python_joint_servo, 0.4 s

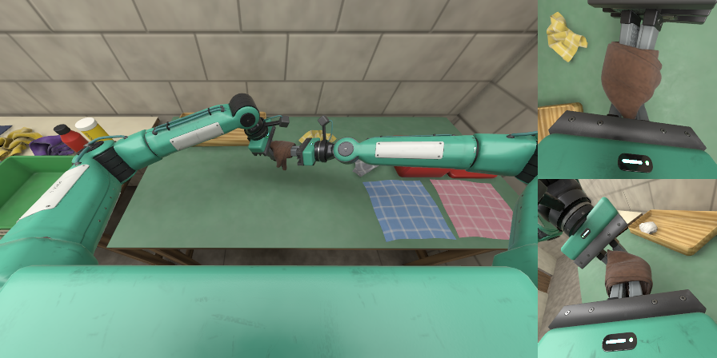R joints 86 49 -110 115 128 0 146, 566 -44 214, 34 88 -34, 86 -44 -26, 7. L joints 69 26 -73 102 74 -76 143, 577 -18 187, 12 -40 -91, -93 27 -24, 15. Torso joints 680. Base. Head 0 54. Camera 129 -1 661, 58 0 -81, 0 -100 0
right.servo_j([1.506, 0.858, -1.924, 2.006, 2.233, -0.006, 2.540])
right.gripper.move(0.007)
left.servo_j([1.208, 0.452, -1.278, 1.782, 1.286, -1.324, 2.496])
left.gripper.move(0.015)
torso.move(0.680)
base.move(0.000, 0.000, 0.000)
head.move(0.002, 0.948)

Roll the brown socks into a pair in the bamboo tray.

right.servo_j([1.507, 0.857, -1.925, 2.006, 2.234, -0.006, 2.542])
right.gripper.move(0.010)
left.servo_j([1.197, 0.473, -1.275, 1.777, 1.288, -1.315, 2.471])
left.gripper.move(0.010)
